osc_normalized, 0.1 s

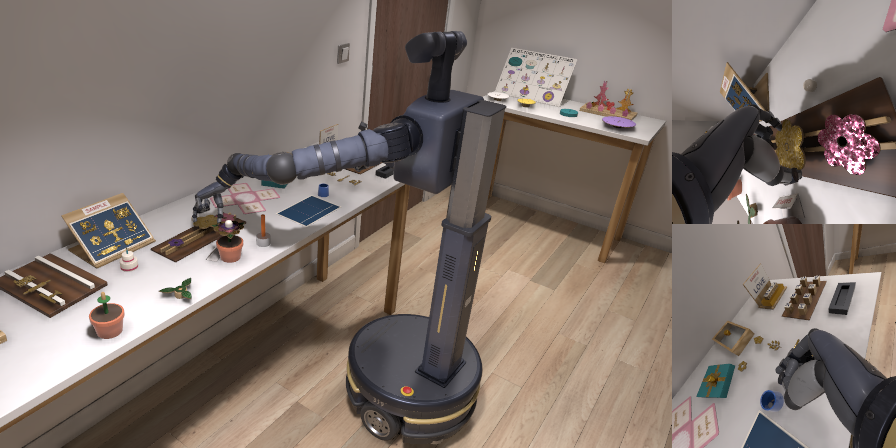R 454 -68 126, 75 33 -57, 24 -94 -24, 0, tips 21 44 81, 18 48 125, 7 44 75, -10 40 66, -22 39 59. L 604 499 52, -27 37 -89, -86 -50 5, 46, tips 15 -6 124, 15 -89 125, 6 -45 63, -10 -41 57, -22 -41 51. Base. Camera -756 1600 1005, 52 -70 -49, -79 -61 4

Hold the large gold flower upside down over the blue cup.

[-0.027, -0.014, 0.028, -0.022, -0.071, -0.113, 1.00, 0.000, 0.000, 0.000, 0.000, 0.000, 0.000, 0.000, 0.000, 0.000, 0.000, 0.000, 0.000, 0.000, 0.000, 0.000, -0.032, -0.151, 0.019, -0.151, 0.008, -0.065, 0.36, 0.000, 0.000, 0.000, 0.000, 0.000, 0.000, 0.000, 0.000, 0.000, -0.005, -0.006, -0.008, 0.000, 0.000, 0.000, 0.000, 0.000, 0.000]
